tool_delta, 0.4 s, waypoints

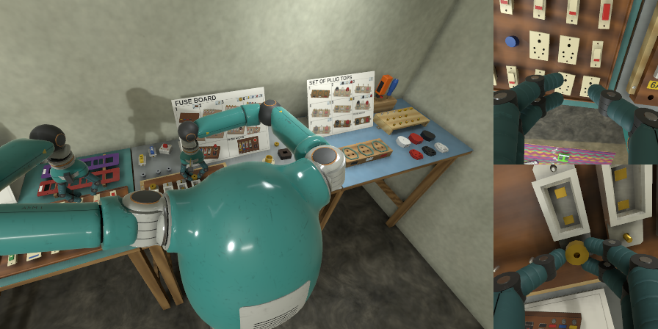R -166 797 686, 0 100 1, -99 0 -14, 15, tips 0 -18 145, 12 16 146, -12 13 146. L -478 683 492, 0 100 0, 90 0 43, 25, tips 0 22 145, 12 -21 146, -12 -21 146. Base. Camera 856, 4 72 69, 100 -6 0

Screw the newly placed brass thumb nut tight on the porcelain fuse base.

R501499500500500520485t500531483i500472487m500476487 L500500500499500502501t500500500i500500500m500500500 B500500500
